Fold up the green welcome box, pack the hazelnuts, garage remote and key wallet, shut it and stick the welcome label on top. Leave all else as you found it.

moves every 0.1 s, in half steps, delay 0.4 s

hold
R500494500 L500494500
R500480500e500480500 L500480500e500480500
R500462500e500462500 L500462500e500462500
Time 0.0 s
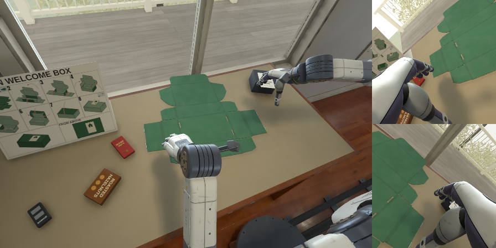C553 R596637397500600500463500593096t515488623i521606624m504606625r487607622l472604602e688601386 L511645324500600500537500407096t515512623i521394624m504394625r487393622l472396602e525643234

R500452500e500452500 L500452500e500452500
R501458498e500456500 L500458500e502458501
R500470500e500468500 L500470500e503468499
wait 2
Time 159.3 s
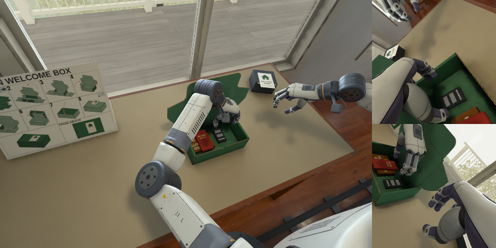C553 R610643383482598509415480548034t515522624i524571625m506571625r490540566l479539560e712614331 L555661374500600500406500465066t515494624i524413625m506413625r490460566l479461560e494633299

R443458487505516504500t500503499r500500499l500500499 L409472446507464494500
R433450485506520507500t500499500i500501500m500501500r500500501l501500500 L391468432507456492500
R428446485506522507500t500504500i500499500m500499500r500500499l500500499 L384466428507454492500
R427446483506522507500t500506499i500498499m500498499r500500497l501500497 L382466427507452492500
R428446485507522505500i500497500 L384464428507452492500
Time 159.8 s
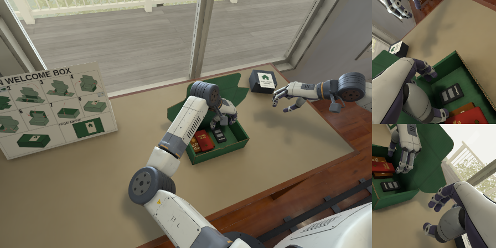C553 R605640382481598511418479552030t516525624i524570625m506570625r490540566l479539560e707616336 L547659369502600503411503454066t515494624i524413625m506413625r490460566l479461560e484635289

R428448485507522505500t499497500i500500501m500500501r500500501l500500501 L384464428507452492500
R426448487507522505500i500501501m500501501r500500502l500500502 L386464428507454492500
R423450490505524504500 L395468434507456492500
R420452497503524503500r500500501l500500501 L406472443505462493500e472438384
R413458509499524502500 L427478457504470495500
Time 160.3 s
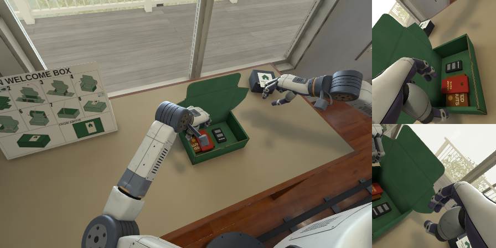C553 R587626379479596520430472565022t516531623i524568625m506568624r490540563l479539557e689620350 L519650352506599512437512423066t515494624i524413625m506413625r490460566l479461560e466632256

R406464522498524499500 L446484468503478497500
R397470533497526497500 L469492481501486496500
R392474542495528496500e365454517 L484496492
R397482546493528495500e376452506 L494500498
R407492546494524498500
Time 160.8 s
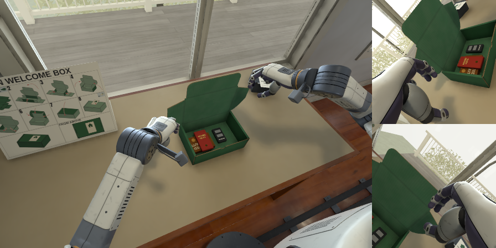C553 R567614379481595526445468577029t515525624i524569626m506569625r490540566l479539559e659616361 L496643338506598519466520408066t515494624i524413625m506413625r490460566l479461560e459619230

R436512538496516499500
R468526526
R492522516
hold
hold
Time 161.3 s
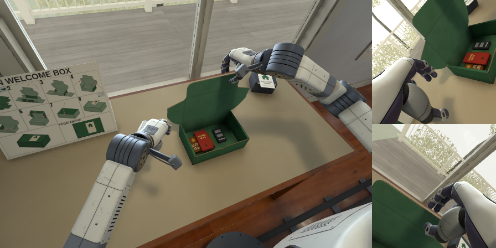C553 R543610388490596524462474589029t515525624i524569626m506569625r490540566l479539559e631607363 L493642336507598519470520407066t515494624i524413625m506413625r490460566l479461560e459618228

R500502500
hold
Li500499500
Lt500504501i499494501m500497501r500500503l500500501
Lt500511500i499488501m499490501r499499524l501502514
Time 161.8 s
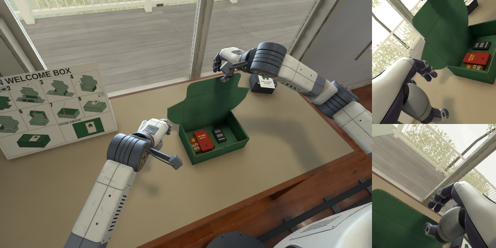C553 R541613391490597524464474589029t515525624i524569626m506569625r490540566l479539559e630609362 L493642336507598519470520407066t515494624i524413625m506413625r490460566l479461560e459618228

Lt500515499i498487500m498485500r496473551l499490538
Lt500514498i498488498m498484499r497445551l494458547
Lr498440531l492436529
Ll494447507
Lr501481499l499473495
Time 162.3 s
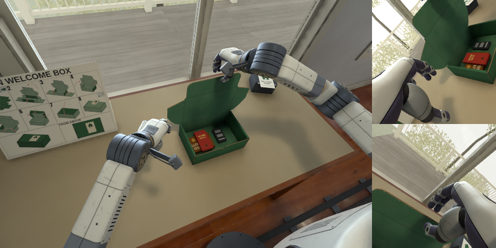C553 R541613391490597524464474589029t515525624i524569626m506569625r490540566l479539559e630609362 L493642336507598519470520407085t515503625i523401626m505404626r489459591l480464575e459618228

Lr500491499l501492496
R500506500t500504500i500494500m500495500 Lt500489501i500509501m500508500r500505499l501506503
R500524500 Lt500484501i500515501m500513500r500510499l500510505
R500542500i500494500m500495500 Lt500485501i500514501m500513501r500510499l499511504
R500540500t500503501i500494500m500495500 Lt500488500i500511500m500513500r500511500l500511502
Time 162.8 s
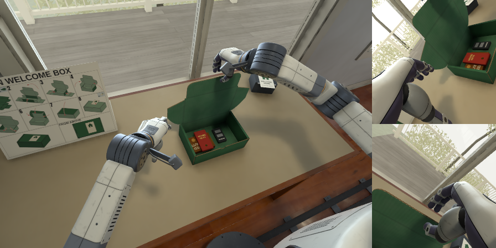C553 R541613391490597524464474589029t515525624i524569626m506569625r490540566l479539559e630609362 L493642336507598519470520407096t515512623i521395624m504394625r488396622l472399604e459618228

R500528500t500503501i500494500m500495500 Lt500487500i500511500m500512500r500512500l500514501
R500512500t500504500i500494500m500495500 Lt500487500i500511500m500512500r500512500l500511500
Rt500506500i500494500m500495500 Lt500488500i500511500m500512500r500512500l500509500
R500502500t500506500i500494500m500495500 Lt500491500i500510500m500512500r500512500l500503500
Rt500505500i500494500m500495500 Lt500499500i500502500m500501500r500507500l500500499
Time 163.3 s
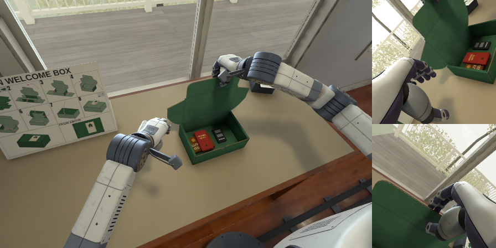C553 R541621391490597524464474589016t515530625i524560626m506561625r490540566l479539559e632613362 L493642336507598519470520407063t515492624i521414626m504413625r488412622l473417610e459618228

R500504500t500506500m500495500 Lt501491498i500506499m500502499r500505500l500501500
Rt500506500i500497499m500495500 Lt500499500i500503500m500501500l500501500
Rt501507498i499494498m500498499 Lt501491498i500507499m500505499
R500504500t502514494i497491496m499496496r500500498l500501498 Lt500502501i500500501m500504501
Rt502521490i496488495m499492494r500500497l501500497 Lt500495499i500503499m500501500
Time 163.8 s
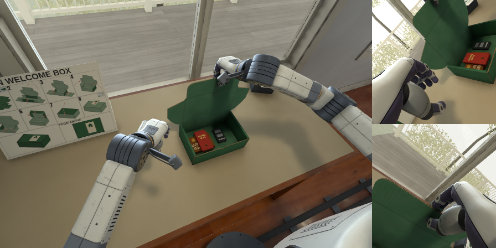C553 R541622391490597524464474589002t515536625i524553627m506554625r490540566l479539559e632614362 L493642336507598519470520407040t515480624i521426625m504424625r488426622l472425609e459618228

R501504498504500501500i496488495l501501497 Lt499504501i500498500m500501500
R503504493515500506500t503521492i497487495m499491496r500500497l501501498
R506506485528500511500t503520492r500500497l501500498
R507508481535500514500l500500498e530520499
R508510479537500514500r500500497l500500498 L500500500
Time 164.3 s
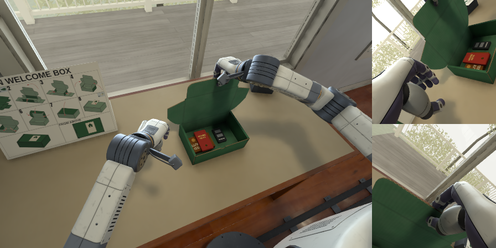C553 R541622391490596525464473589000t515539624i523552626m506553624r490540563l479539557e632614362 L493642336507598519470520407030t515474624i521431625m504428625r488428622l472426609e459618228

R507512481535500514500
R506516483537500514500m500492496r500501497l500501498
R506518485537500514500
R506522485537500514500
R505524487537500514500r499501498l500501498e520528493
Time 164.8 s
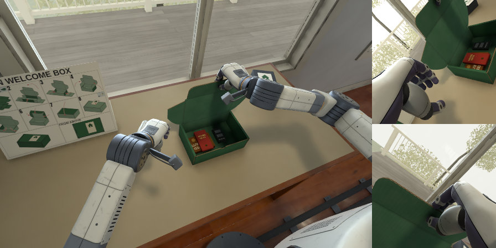C553 R542622387480585549468447579000t515539624i524552626m505552625r490540559l479540554e638619361 L493642336507598519470521407034t515478624i521429625m504429625r488428622l472426609e459617228

R505524487537500514500e520528493
R504528489535500514500e514528491
R504530489537500514500i496486494r500502499e511530489
R504534489537500514500
R504536491538500512500
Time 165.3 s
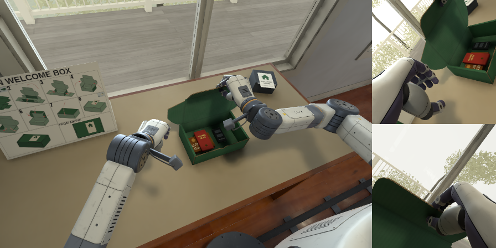C553 R544624384471563572477422558000t515539624i524552626m506552625r490541556l478542551e643626360 L493642336506598520470521407034t515478624i521429625m504429625r488428622l472426609e459617228

R502540494536500512500
R501542496536500512500
R500548500534500513500e492528486
R498550506532500512500e488524487
R492552514524500509500e483522487
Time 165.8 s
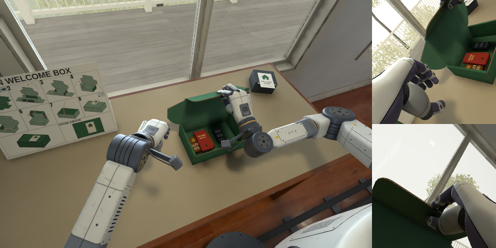C553 R545628381465533587488406531000t515540624i526552626m506552625r490543556l478542551e645633357 L493642336506598520470521407034t515478624i521429625m504429625r488428622l472426609e459617228

R490548520518500505500e485520490
R492534516e490512494
R496522509503500499500
Ri494484493
hold
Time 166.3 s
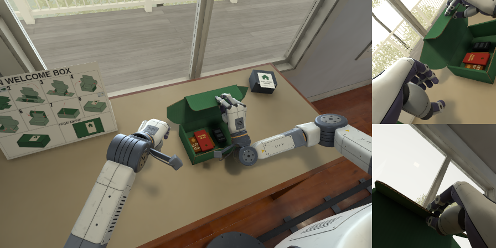C553 R544637382463508592498400507000t515539624i526552626m506552625r490543556l478542551e642639354 L493642336506598519470521407034t515478624i521429625m504429625r488428622l472426609e459617228

hold
Ri490483493
L497502503
L494502504
hold
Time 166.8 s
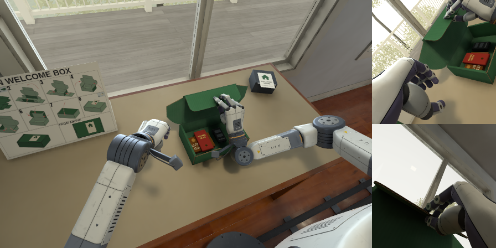C553 R544638383463504593499400504000t517539624i529552626m506553625r490543556l478542551e642639353 L493642336506598520470521407034t515478624i521429625m504429625r488428622l472426609e459617228

Ri491483492m500492496
hold
hold
R499510504493500495500t502519493i496483493
R502498501482500491500t502509497i499492497m500496498
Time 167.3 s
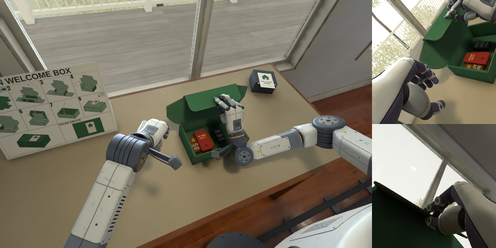C553 R544638383463504593499400504000t516538624i527552626m506553625r490543556l478542551e642639353 L493642336506598520470521407034t515478624i521429625m504429625r488428622l472426609e459617228

R501484496469500486500t501500500i499500500m499500500
R500472494462500483500t499498500i496503500m500503500 L499502502
R500464496462500483500t499496500i499504500m500504500e511472515
R500460500465500485500t500488500i499513499m500512500r500498502l500499502e505468515
R501458503467500485500t500485500i498521498m500519500r500499504l500499503e501466515
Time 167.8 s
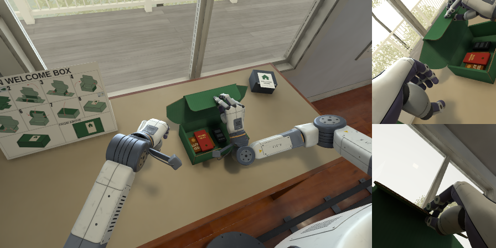C553 R544637382463515592495401514000t516538624i526554627m507554625r490543556l478542551e643638354 L493642336506598519470521407034t515478624i521429625m504429625r488428622l472426609e459617228

R509456499468498488500t500488500m500515500r500497505l501498506e509468514
R519454495470496489500i499508499m500507500r500499506l500499504e520466514
R535454486474492490500i500499500m500499500e538466512
R550454483477490493500m500498500r500500504l500500502e552466509 L499500502501496498500
R557464490474492501500m500499500r500500502e559476503 L495498507499490491500
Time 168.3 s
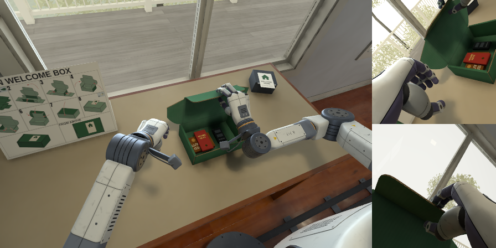C553 R545628382466545582483411542033t515524624i523573625m506572625r490541559l478541554e645631358 L493642336507598519470520407034t515478624i521429625m504429625r488428622l472426609e459618228

R556474504470498512500i500499500r500500502e556486498 L491496512498484484500
R552488516464506521500r500500502l500500501e550500493 L485496518497476475500
R550494526461512528500l500500501e547510490 L481494523495470468500
R552498531457514533500e544514485 L480494524495466464500
R554500533457516533500l501500501e546512486 L482494525495464464500
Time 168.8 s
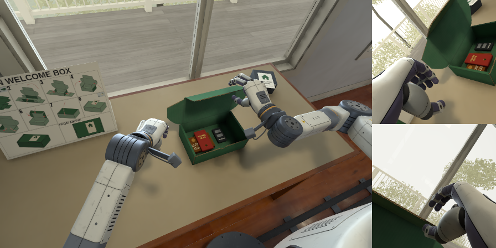C553 R556619379463563568478423560035t515522624i523572625m506571625r490540565l478540558e657625359 L492641337511598519477521405034t515478624i521429625m504429625r488428622l472426609e459618228

R554500532459516534500e544508485 L482494523494464466500
R552502531459516534500l501499501e545508483 L480494524494464466500
R552502531457514533500e546506481 L480494524494466466500
R552502533458514531500e546504481 L481494523497466464500
R554506533460512532500 L482496523497466464500
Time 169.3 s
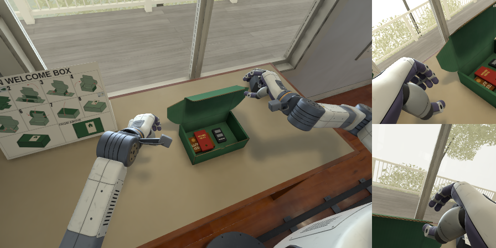C553 R569619385451572548504447584035t515522624i523572625m506571625r490540566l479540559e669627356 L488640343533592522510519402034t515478624i521429625m504429625r488428622l472426609e460620230

R553510535462510532500 L484496526497466464500
R551520541467500530500 L485498533500470466500
R545532550473490526500 L489502541504476467500
R541550561482476525500 L491508550508482469500
R536562567491466524500 L493510557511484470500
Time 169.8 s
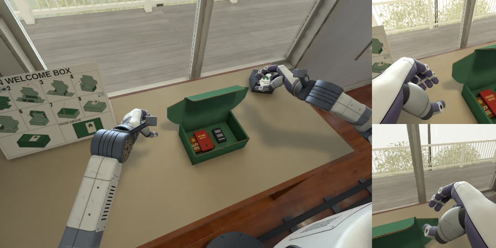C553 R581620393435570529524483596035t515522624i523572625m506571625r490540566l479539560e681629351 L484638349552580531542507410034t515478624i521429625m504429625r488428622l472426609e460623233

R533570570497460525500 L496512561515488472500
R525568568500460522500 L500512560516490474500
R505558549502468516500 L517516551514492480500
R480548524504480512500e484512507 L533520543509494486500
R466532500502490505500 L539520528
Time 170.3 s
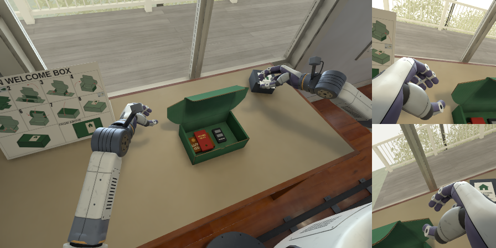C553 R590632406418557502504502600035t515522624i523572625m506571625r490540566l479539560e697630340 L483638362565561545557500418034t515478624i521429625m504429625r488428622l472426609e463632240

R468520490 L534514517
R478508490500498500500 L521506508502500501500
hold
hold
hold
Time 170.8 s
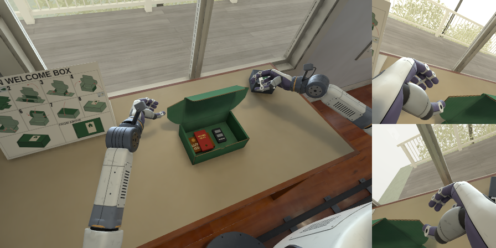C553 R586642411414550490488500599035t515522624i523572625m506571625r490540566l479539560e695632340 L489642372569550552560500420034t515478624i521429625m504429625r488428622l472426609e468640247

hold
hold
L501498498
hold
hold
L501500498
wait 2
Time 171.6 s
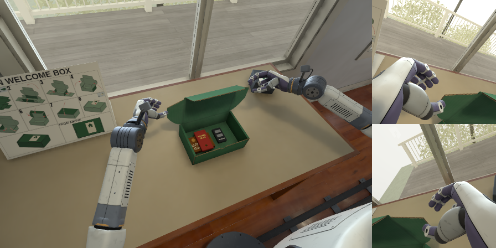C553 R585642411414550489487500599035t515522624i523572625m506571625r490540566l479539560e694633341 L490642372569550552560500420034t515478624i521429625m504429625r488428622l472426609e468640247

R480506490t500505500i500496500m500495500 L521506506t500495500i500504500m500504500r500505500l500505500
R460514480 L542512514
R454518476i500496500m500495500 L549516517t500495500i500504500r500505500l500505500
R462514481t500504500i500496500m500495500 L540514513t500496500i500504500m500504500r500505500l500505500
R475508488t500504500i500496500m500495500 L527510508t500496500i500504500m500504500r500505500l500505500
R488504493t500504500i500496500m500495500 L514504503t500496500i500504500r500505500l500506500
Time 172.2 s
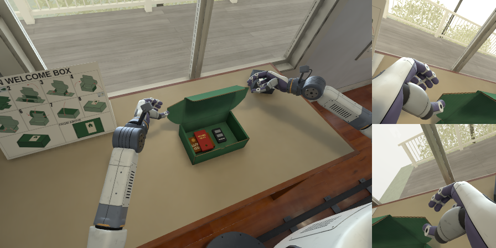C553 R582643409414550489487500599028t515525624i523569625m506568625r490540566l479539560e692635341 L494643373569550552560500420028t515475624i521432625m504431625r488431622l472429609e469642248

Rt500504500i500496500m500495500 L504502501t500496500i500504500m500504500r500505500l500506500
R500502500t499504500i500496500m500495500 Lt500496500i500504500m500504500r500505500l500506500
Rt499504500i500496500m500495500 L502502501t500496500i500504500m500504500r500505500l500506500
R498500499t500504500i500496500m500495500 Lt500496500i500504500m500504500r500505500l501506500
R498500499t500504500i500496500m500495500 L502502501t500496500i500504500m500504500r500505500l501506500
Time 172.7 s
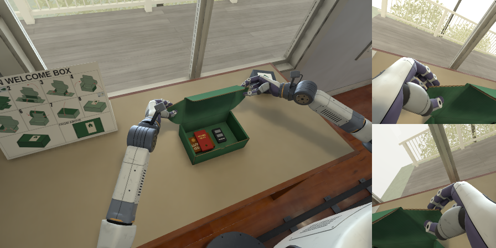C553 R576646406414550489487500599016t516531624i523563625m506561625r490540566l479539560e689638341 L500645375569550552560500420017t515469624i521437625m504436625r488438622l472437609e471645251

R498500499t500505500i500496500m500495500 Lt500496500i500504500m500504500r500505500
R498502499t500505500i500496500m500495500 L502502501t500499500i500505500m500504500r500501500
Rt500500499i500496500m500499500 Lt500501500i500505500m500504500
Rt500499500i500495500m500500499 Li500505500m500504500
R497502497500504500500i500495500 L503502499500498500500m500504500
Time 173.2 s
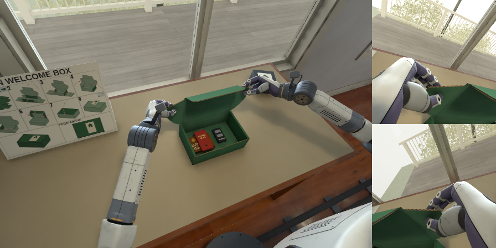C553 R576646406414550489487500599004t515536625i523557625m506554626r490540566l479539560e688638341 L500646375569550552560500420006t515464625i521443625m504443625r487445622l473446610e472645251

R498502489500516500500t500507498i500499499m500495498r500500499 L507502492498484499500t500494499i500501499m500499500r500502499l500502500
R501502481500530500500t501513496i499498498m499493498r500500497l500500498 L514500486498470499500t501488497i500503498m500500499
R503500475500538500500t502517494i499497497m499491496 L516498480500462500500t501484494i499505497m500501498r500503499
R501500475500542500500t502514495i499495498m499491496r500500497l501500497 L516498480502460501500t502486495i499506497m500503498
R499498476500542500500t502513496m499490495r500500497l501501497e464554476 L517498483503458499500i499507497m500505498r501505498l500501500e548554503
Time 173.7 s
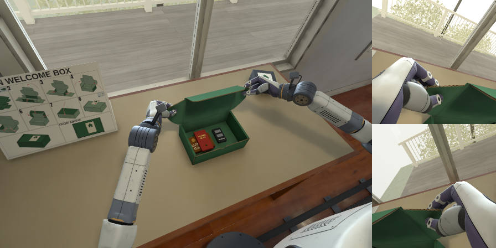C553 R576646405414550493491500600001t515536625i524552625m507554625r490540566l479539560e688640341 L501646375567550554563500422002t515465625i521449625m504447625r487445622l473447610e472646251

R497498473501542503500r500500497e457552479 L521498484503458499500r501506498
R493498469500540504500r500500497l500500498 L525498484503458497500
R488500465502540507500t503512496r500500497l500500498 L532500484506458496500
R480502462502540507500 L539500487507460494500
R472502461503540508500t504510496i498494497m499487493r500501497l500501498 L547500490508460495500
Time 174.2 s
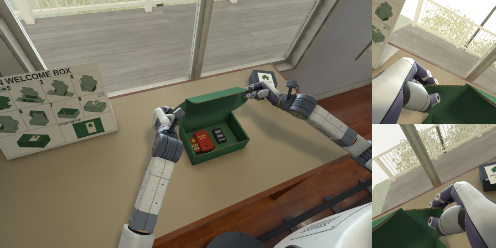C553 R577646401416550522525499597000t514540624i524552625m506555627r490540562l479540556e682652334 L504646371545550574585501447000t514462624i520449624m504446625r487444622l472449610e482658250

R461500462505538508500 L553500497510462495500
R457502462505538508500e402540475 L556502500511464498500e590536539
R463508458506534511500m499489495r499501499l500501498e416532472 L555506496513466499500t500489496i500509497m500501499e580528526
R475514458508528512500t503512496m500492497 L550514487513472499500
R489522455509516510500 L542520475513484499500
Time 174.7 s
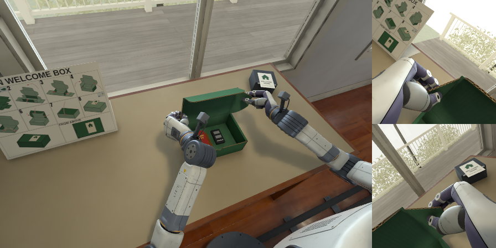C553 R573646394426544550556499583000t514541623i523553625m506554626r491541558l479540553e664666328 L511646368518545587598500480000t516461624i520446625m504448624r488449621l473450609e502671257

R496528454509506510500r500501499 L534528468513494499500
R502534456509500510500 L526534465513502499500
R503540458509496510500 L524540466513504499500
R504544463507496509500t500512496m498488494r500501499l500501500e540512464 L522544470513504499500t499490497m501506498r500499500
R505548465507498509500e534510466 L521548474513502499500
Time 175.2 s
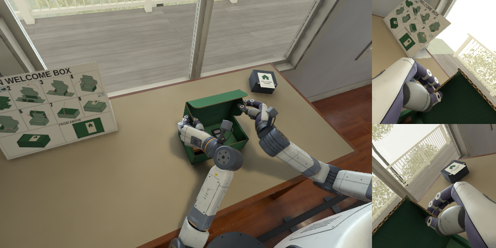C553 R571648385436534569573500568001t516539624i523555625m508555626r490542557l478541551e654673319 L519648364498534594600501502002t516460623i521442627m504444625r488449621l473450609e516677256

R503552471507502509500i499492497m497487493e524510464 L518550477513498499500
R504554474508506507500t501511496i498491497e514512463 L514550480511494500500t501491497i499514495
R505542482506506507500 L508540486509494499500
R507530492 L502528490
R504516500499500502500 L500514496
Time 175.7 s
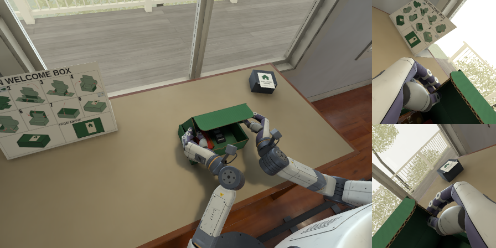C553 R574657376435522573574500567001t516540624i524555625m508555627r490543556l478542551e661676310 L522657355496522598600500504002t514460623i522442627m505444626r488448621l473450609e518680241

Rt501513496m500490496 L500508500500502500500t502490497i498514494m500505497
Lt503490497i498515494l496499500
Ri499495498m499491496
hold
L504504501t501495498i499507497m500502499l497499501
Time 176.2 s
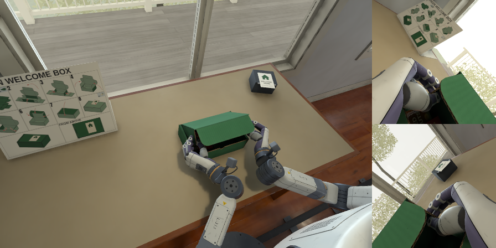C553 R576662374437517576577500564000t516539624i523553625m506553626r490543556l478542551e663677306 L522662353493517598600500507000t514460624i522445626m505446625r488448621l475450609e520680236

R497506501 Lt499500500i500499500m500500501l500500501
Rt499513495m499490495 L504504500t500502500i500498500m500497500r500498500l499498500
L503504497t500504500i500496500m500496500r500495500l499497500
L501502496t500511500i500488500m500490500r500491500l499486500
L501500496t501522500i500477499m500476500r500481501l498467499
L499498485t501521501i499476498m500476499r499476501l499464498e489496489
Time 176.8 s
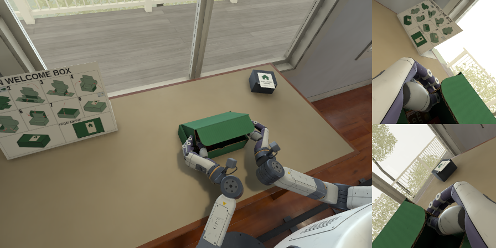C553 R576662374437517576577500564000t516539624i523553625m506553626r490543556l478542551e663677305 L522662352493517598600500507002t514462624i522444626m504446625r488448621l476450609e520680236

L495494462t501515500i499486499r500481500l500480499e482494468
L486490447495504502500i499497500m500495500r500493500l499496500e469488452
L477488453489508506500r500497500l499502501e455480450
L464484471482516513500e430468465
L453482495473526520500l499500500e402456482
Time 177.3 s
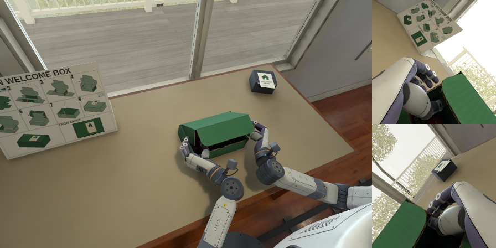C553 R576662374437517576577500564000t515538624i523553624m505553626r490543556l478542551e663677305 L523662350493517598600500507048t515483625i522420625m504421625r487425622l474417608e518680233

L443480508467532524500e383440493
L441478514464536527500e375424503
L447478514464536527500e379412507
L455476517464536527500e389406515
L467474519463534524500e406408526
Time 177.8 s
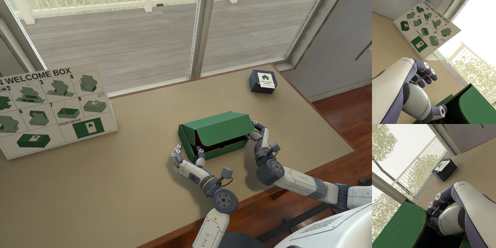C553 R576662374437517576577500564000t515538624i523553624m505553626r490543556l478542551e663677306 L515659342504531595599510493052t515487624i521420626m504419625r487420622l473417609e499671225

Rt499513496i500496499 L479470522462534526500
L493468523462536526500
L503466525462536526500
L512464526463536524500
L515464527463536524500
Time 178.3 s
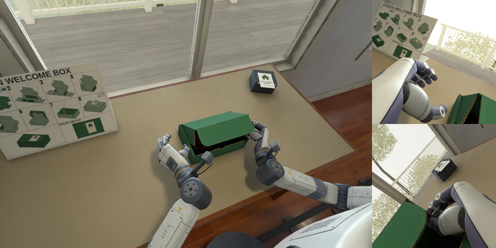C553 R576662374437517576577500564000t515538624i523553624m505553626r490543556l478542551e663677306 L505655345519558579590523462052t515487624i521420626m504419625r487419622l472417609e478653228

L517464528462536526500
L517464528462536526500
Rt498514495i499496498 L520466527464536527500
L525468525465534525500
L537474521468530522500
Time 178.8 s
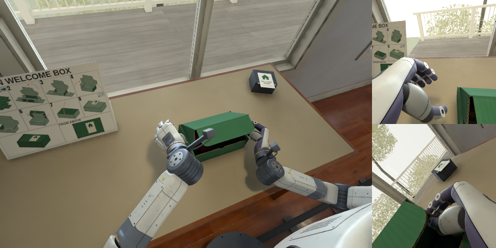C553 R576662374437517576577500564000t515538624i524553625m505553626r490543556l478542551e663677305 L506646350522585547565522428052t515487624i521420626m504419625r487419622l472417609e466636247

L554478516473528520500
L573486511476524517500
L590492505479520516500
L596502501482516513500e546484586
L592510499488512510500
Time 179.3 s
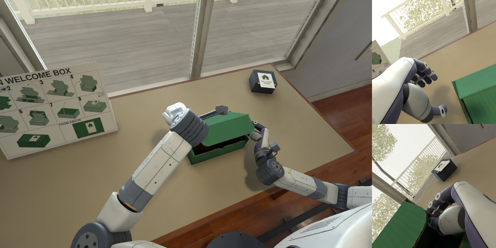C553 R576662374437517576577500564000t515538624i523553624m505553626r490543556l478542551e663677305 L513639355512598514539508408052t515487624i521420626m504419625r487419622l472417609e468628269

L575522501492508505500
L550538504495506502500
L526538506
L510524502
hold
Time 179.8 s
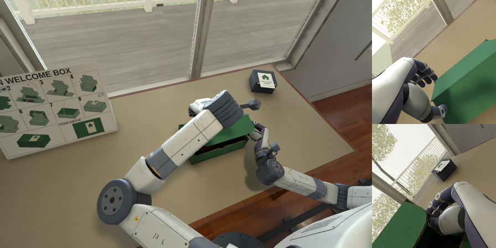C553 R576662374437517576577500564000t514538624i523553624m505553626r490543556l478542551e663677305 L534639355501600498524498403052t515487624i521420626m504419625r487419622l472417609e479626289

hold
hold
hold
L499500502
L499500504
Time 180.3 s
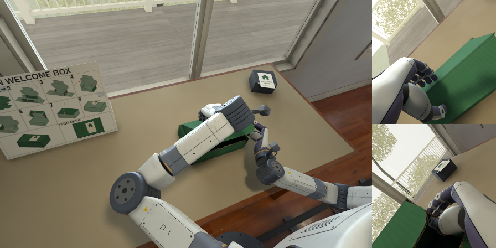C553 R576662374437517576577500564000t514538624i523553624m505553626r490543556l478542551e663677305 L539644356501600497522497403052t515487624i521420626m504419625r487419622l472417609e481629289

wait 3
Rt499510496i499497499m500492496
R498504499t499504499i500499500m500497499 L500502500502500501500
R501504498t500499500i500501500m500501500 L501506498506500502500
R501504496t500497500i500503500m500503500 L501508498507500503500
Rt500495500i500505500m499505500 L501508496508498501500
R501500496t500485499i500517500m500518499r500498504l500498503 L501508496506498500500
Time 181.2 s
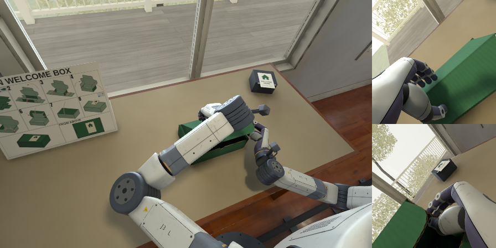C553 R576662374437517576577500564000t514538624i523553625m505553626r490543556l478542551e663677305 L539644356501600497522497403052t515487624i521420626m504419625r487419622l472417609e481629289

Rt500488500i500514501m500516499r500499504l501497505 L501508498504500501500
R504500495m501511499r500498507l501497505 L501506498504500501500
R520496482r500499505l501499505
R537492469501498498500r500500504
R546492470498492493500r500500502l500500503
